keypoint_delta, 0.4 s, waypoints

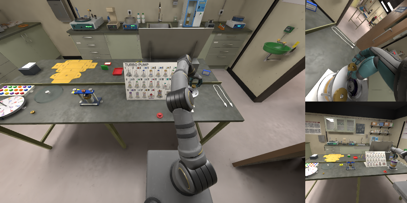R 298 484 558, 5 100 0, 100 -5 -7, 30, tips 12 17 104, 20 60 106, 5 60 105. Base. Head 0 50. Camera 687, 0 77 64, 100 0 0

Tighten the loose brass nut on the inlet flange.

R501502494511500461477500555t500499500i500503500m500502500 B500500500 E503500
